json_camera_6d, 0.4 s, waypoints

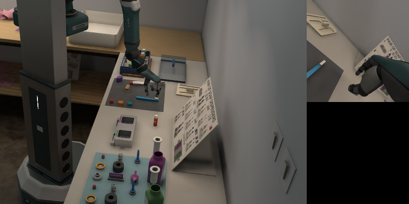R -6 -43 1879, -7 93 37, 98 14 -16, 20, tips 15 23 125, 16 71 126, 6 43 74. Base. Camera 1026, 10 -86 -51
{"arm": {"position": [-0.006, -0.043, 1.879], "rotation": [0.201, -0.352, 0.914, 0.977, 0.136, -0.162], "gripper": 0.020, "thumb": [0.015, 0.023, 0.125], "index": [0.016, 0.071, 0.126], "middle": [0.006, 0.043, 0.074]}, "base": [0.000, 0.000, 0.000]}

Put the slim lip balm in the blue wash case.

{"arm": {"position": [0.019, 0.039, 1.774], "rotation": [0.548, -0.377, 0.747, 0.831, 0.352, -0.432], "gripper": 0.020, "thumb": [0.015, 0.022, 0.125], "index": [0.015, 0.071, 0.126], "middle": [0.006, 0.043, 0.074]}, "base": [0.000, 0.000, 0.000]}
